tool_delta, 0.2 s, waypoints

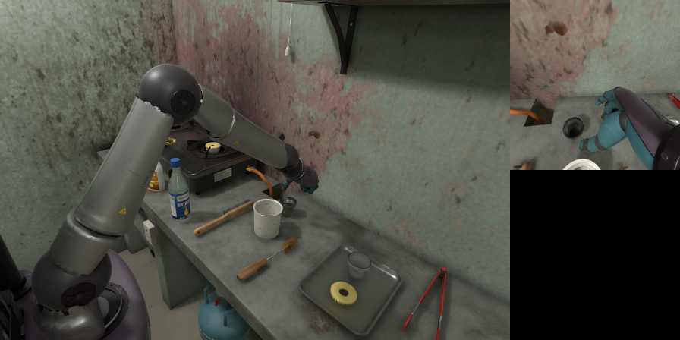R 158 480 797, -16 87 47, 95 0 31, 52, tips 15 1 125, 15 93 126, 6 44 74, -10 40 66, -22 39 59. Base. Camera 636, 1 47 88, 100 -3 0

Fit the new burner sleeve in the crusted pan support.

R499501567500500500492t500504501i501495500m500500499r500500500l500501499 B500500500
